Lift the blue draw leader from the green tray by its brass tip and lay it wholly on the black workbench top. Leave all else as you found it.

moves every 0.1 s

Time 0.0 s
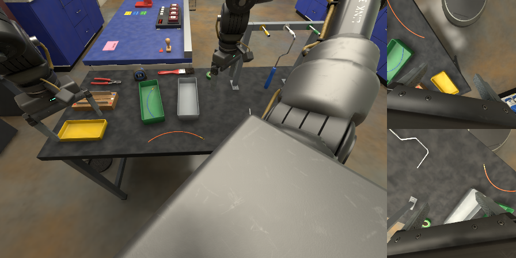C553 R530597380500600500431500428110e584510357 L419588321500600500431500428110e415496258

R500500500500500500460
R496503503502498504460e505504499
R489508507504495510460e514510497
R479513513507492519460e528530497
R471517518510488526460
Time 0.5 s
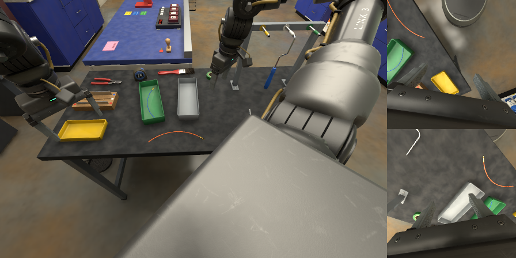C553 R525601384483598506437494422073e590515356 L419588321500600500431500428110e415496259

R468517519512488528460e541577497
R472514516510489524460e530560494
R474510512508491520467
R475507511508492518500
R470508514508496517500
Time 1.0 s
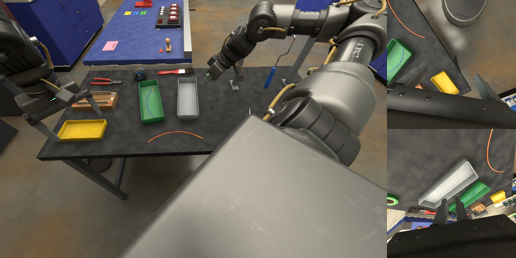C553 R511607392446583515456487411018e603537353 L419588321500600500431500427110e415496258

R464512520507501516500
R458516525503510511500
R456518528498521503500e462584525
R453515529495528497500e436584531
R449511527493530494500e415560534
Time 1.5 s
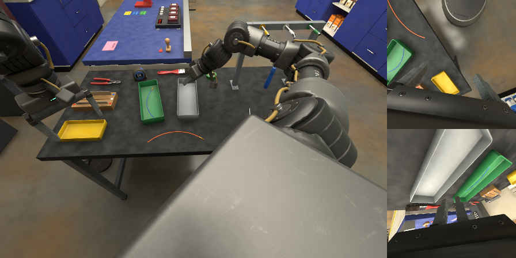C553 R490614404445578531435483426018e589566362 L419588321500600500431500428110e414496258

R447509526493531492500e407528533
R446508526493531492500e405503529
R448507526494531493500e407485522
R450508525493532493500e407476514
R454508524494531493500e410473505
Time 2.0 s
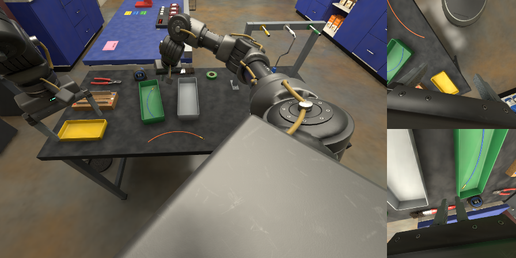C553 R464619418474588541405485472018e544569376 L419588321500600500431500428110e415496258

R460509521494529493500e413475496
R466511517495527494500e420481488
R476510511496523495500
R486509506497519496500
R491508504496516497500
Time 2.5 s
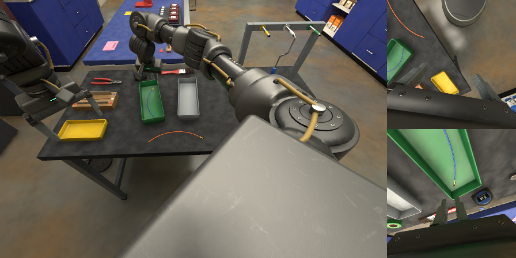C553 R451623425498592539401493511018e508559371 L419588321500600500431500428110e415496258

R492508504496515498500
R490506505497514498500
R488503507499513499500e451487470
R491506503499511498500e466492477
R497512498497511496500e489505494
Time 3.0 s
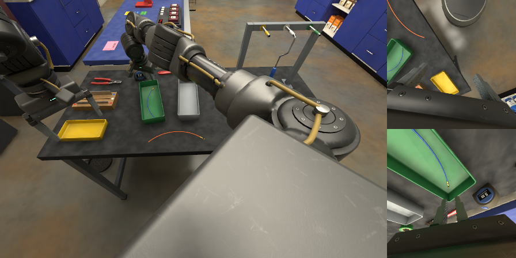C553 R447625428509593535405497532018e485553360 L419588321500600500431500428110e415496259

R501510497497508497500e503510501
R503506499498505499500e505508503
Re502503501
hold
R499499499500500500500
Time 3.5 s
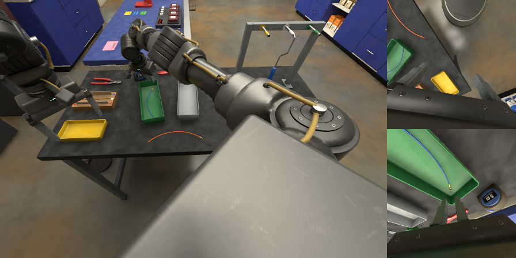C553 R446627428513594532407500538018e485556360 L419588321500600500431500428110e415496259

hold
hold
R500509499500499500500e505512503
R500518498500498499500e507521503
R500526498e509529503
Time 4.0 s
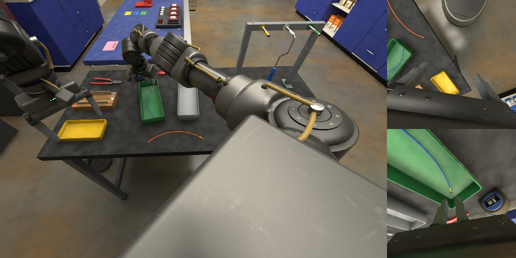C553 R446632427513594532407500536018e487560361 L419588321500600500431500428110e415496258

R500526500500499500500e508527501
R500522500e506522500
R500515500e504515499
hold
R500503500
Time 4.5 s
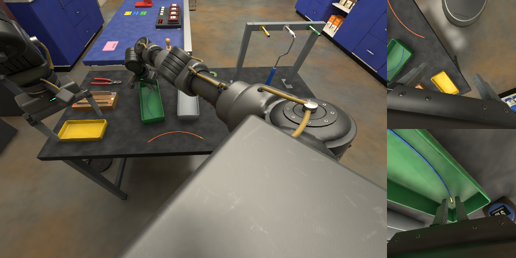C553 R446640427512594532407500536018e489569360 L419588321500600500431500428110e415496258

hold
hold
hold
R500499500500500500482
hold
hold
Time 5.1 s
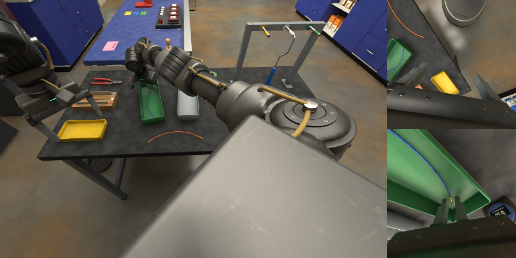C553 R446640427512594532407500536010e489569360 L419588321500600500431500428110e415496258

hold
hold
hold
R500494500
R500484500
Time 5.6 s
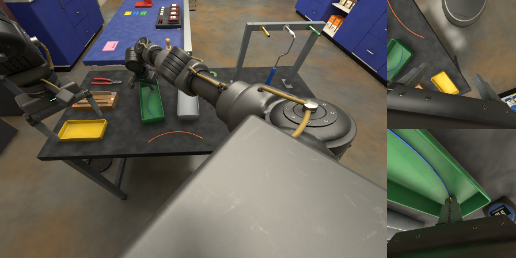C553 R446640427512594532407500536003e489569360 L419588321500600500431500428110e415496258

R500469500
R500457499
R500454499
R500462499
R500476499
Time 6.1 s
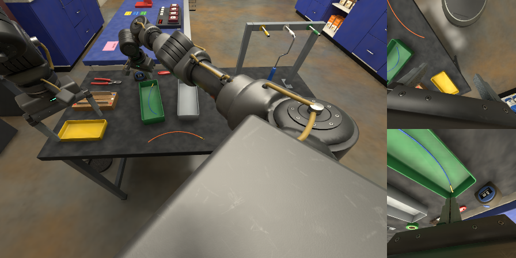C553 R446621427512594532407500536000e489558363 L419588321500600500431500428110e415496259

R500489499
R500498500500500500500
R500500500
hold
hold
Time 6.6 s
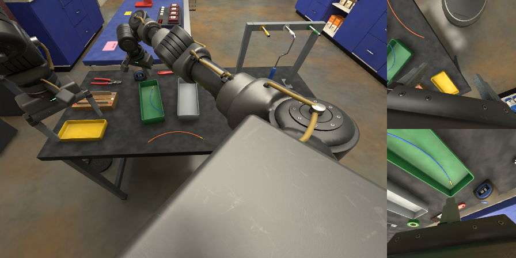C553 R446619427512594532407500536000e489556363 L419588321500600500431500428110e415496258

hold
R500507501498497501515e503505501
R499514503495493502500e505509501
R500521504492490502500e506512502
R499524505491489502500e504512501
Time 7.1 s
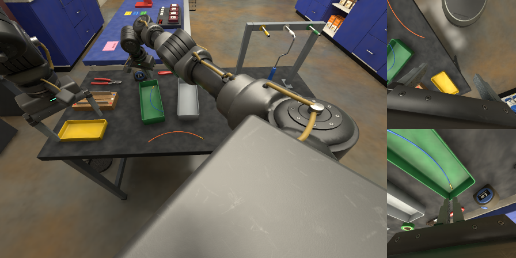C553 R446623428508596527404500528015e491559363 L419588321500600500431500428110e415496258

R500528504493491502500e504517500
R500529502496495501500e502520498
R500527501e503524497
R499525500500499500500e500524495
R499520500e502520496
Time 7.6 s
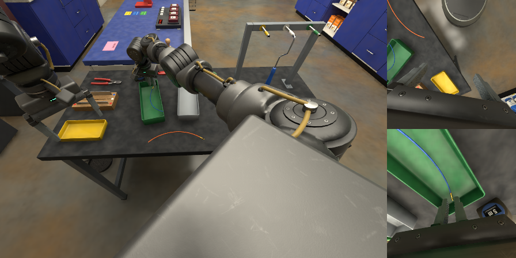C553 R446637429505598520402500520015e492569362 L419588321500600500431500428110e415496258

R500514500e501514497
R500507501
hold
hold
hold
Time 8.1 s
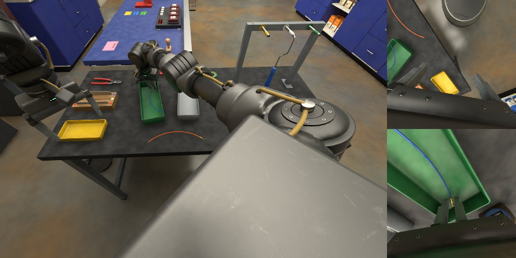C553 R446640429504598521402500520015e492572361 L419588321500600500431500428110e415496259

R500500500500500500485
hold
hold
hold
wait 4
R500499500
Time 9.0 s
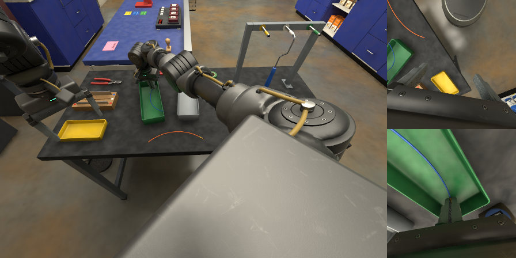C553 R446640429504598521402500520004e492572361 L419588321500600500431500428110e415496258

R500493500
R500485500
R500474500
R500467499
R500463499
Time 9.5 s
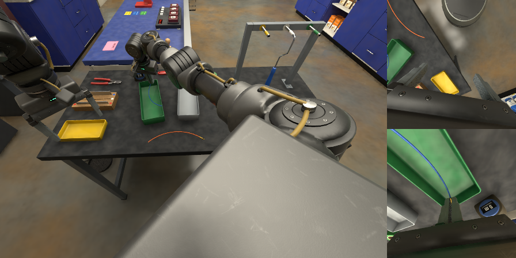C553 R446630429504598521402500520004e493569363 L419588321500600500431500428110e415496258

R500465499499500501500
R500471500
R501481499
R501489500
hold
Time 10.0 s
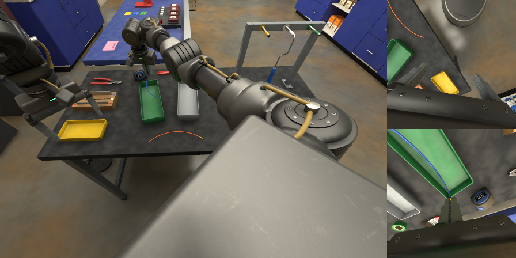C553 R446619429503598520402499520004e493564364 L419588321500600500431500428110e415496258

hold
R500500499
hold
hold
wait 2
R492500494
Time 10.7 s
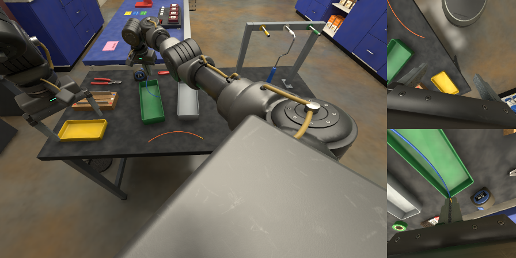C553 R446619429503598520402499520004e494564364 L419588321500600500431500428110e415496258

R483500487
R472500477
R464500471
R459500466500500499500
R458502465
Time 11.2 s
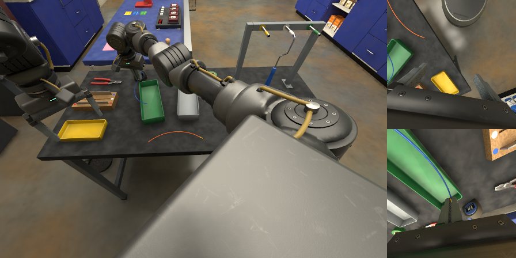C553 R432619418504598520402500520004e485565358 L419588321500600500431500428110e415496258

R461513468
R467526473
R479537483
R489542492
R497536499e494515490
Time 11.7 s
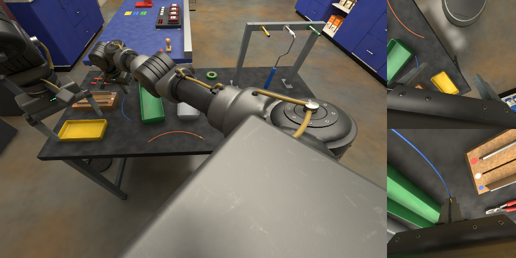C553 R419630407505598520402501520004e475567350 L419588321500600500431500428110e415496259

R499526501501500501500e496512493
R500518501
R500513500
R500508500
hold
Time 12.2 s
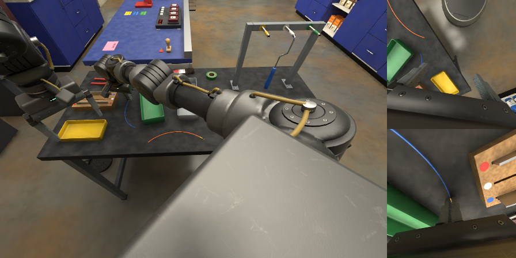C553 R418642407504598521402500520004e473571347 L419588321500600500431500428110e415496259

hold
hold
R501501500500500499526
hold
hold
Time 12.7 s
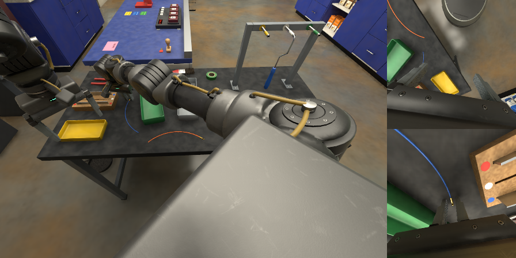C553 R418642407505598521402500520026e473570347 L419588321500600500431500428110e415496259

hold
R499500500
R499493500e505508503
R499482500e509516504
R501468501
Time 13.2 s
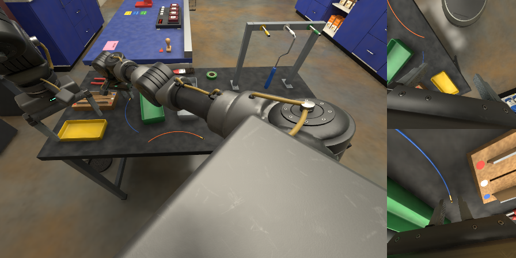C553 R418637407505598521402501520030e475573347 L419588321500600500431500428110e415496258

R501458500
R501454499
R500455499
R500464500
R500475500
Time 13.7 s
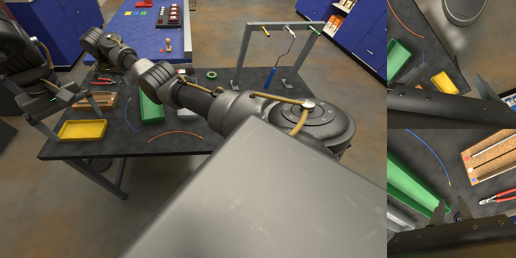C553 R418617407505598521402500520030e476573349 L419588321500600500431500428110e415496259

R501487500e499491502
hold
hold
hold
hold
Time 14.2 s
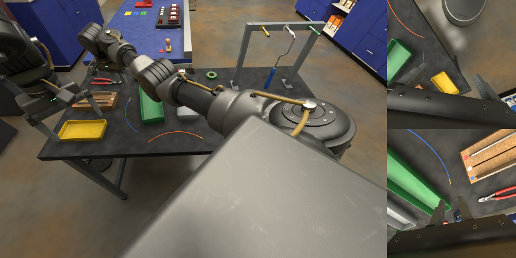C553 R418615407505598521402500520030e476571349 L419588321500600500431500428110e415496259

hold
hold
hold
hold
hold
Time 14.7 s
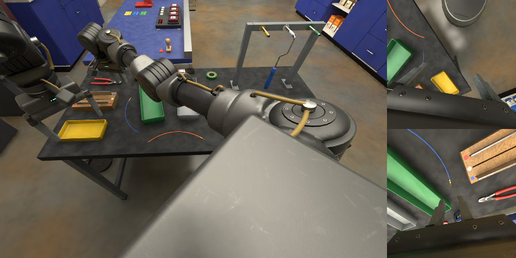C553 R418615407505598521402501520030e476571349 L419588321500600500431500428110e415496259

hold
hold
hold
hold
hold
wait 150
done
